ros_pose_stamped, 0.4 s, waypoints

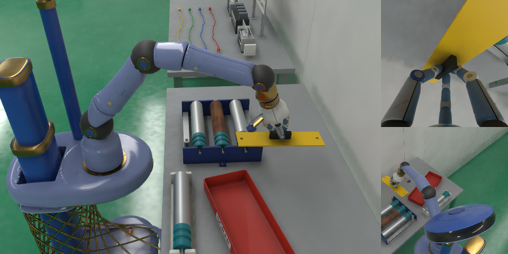R 666 -88 165, 37 18 -91, -5 98 17, 14, tips 0 -13 149, 11 11 151, -11 11 151. Base. Camera 350 -1030 913, 2 80 -60, 100 -4 -2
pose: {position: {x: 0.6655, y: -0.0884, z: 0.1654}, orientation: {x: -0.010, y: 0.978, z: 0.091, w: 0.188}}
gripper: {position: 0.0140}
thumb: {thumb_x: 0.0000, thumb_y: -0.0133, thumb_z: 0.1494}
index: {index_x: 0.0110, index_y: 0.0112, index_z: 0.1508}
middle: {middle_x: -0.0114, middle_y: 0.0111, middle_z: 0.1514}
base: {forward: 0.0000, left: 0.0000, turn_left: 0.000}

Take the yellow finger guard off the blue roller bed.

pose: {position: {x: 0.7396, y: -0.1206, z: 0.0992}, orientation: {x: -0.009, y: 0.976, z: 0.090, w: 0.196}}
gripper: {position: 0.0001}
thumb: {thumb_x: 0.0000, thumb_y: 0.0071, thumb_z: 0.1392}
index: {index_x: 0.0033, index_y: -0.0014, index_z: 0.1456}
middle: {middle_x: -0.0037, middle_y: -0.0011, middle_z: 0.1464}
base: {forward: 0.0001, left: 0.0002, turn_left: -0.001}
